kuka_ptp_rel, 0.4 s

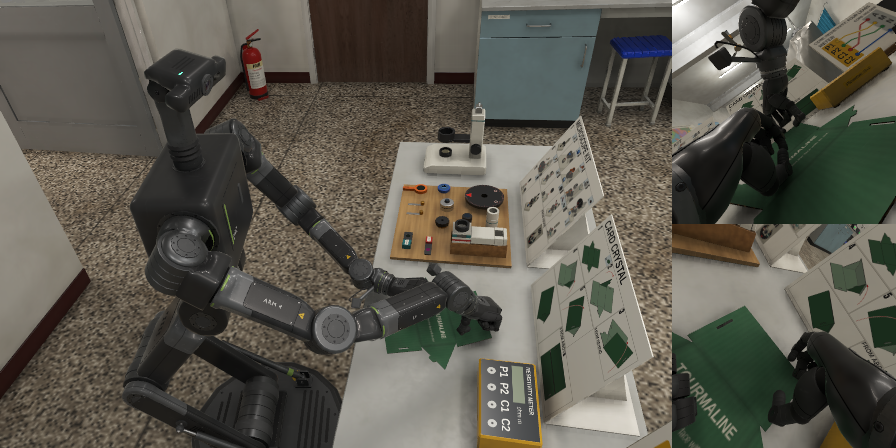R joints 57 6 -58 47 42 -49 8, 636 -36 22, -2 -2 -100, 89 45 -3, 30, tips 16 17 107, 16 80 108, 6 43 74, -10 40 66, -21 39 60. L joints 23 21 -59 81 -77 -24 111, 528 10 17, 67 -32 -67, -61 29 -74, 0, tips 17 -42 105, 20 -52 108, 7 -43 68, -10 -41 60, -22 -40 55. Torso joints 314. Base. Camera 429 -951 1119, -10 77 -63, 99 6 -9

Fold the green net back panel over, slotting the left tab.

R: PTP_REL {A1 -3.57, A2 6.75, A3 0.84, A4 16.78, A5 -5.61, A6 -2.88, A7 8.33}
R: GRIP(25.1)
R: SET_index({index_x 0.1, index_y -2.3, index_z -1.2})
L: PTP_REL {A1 -0.01, A2 0.04, A3 -0.03, A4 0.03, A5 -0.02, A6 -0.03, A7 0.05}
